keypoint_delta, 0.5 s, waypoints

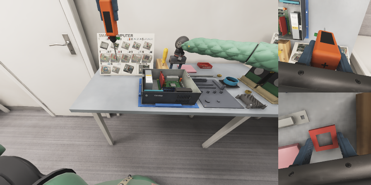R 289 379 687, 0 100 0, -100 0 3, 53. L -114 20 458, 1 100 0, -99 1 16, 42. Base. Camera 393, 0 67 74, 100 0 0

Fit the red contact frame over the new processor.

R500486500495501500504501500 L500499500510500498490500501 B500500500
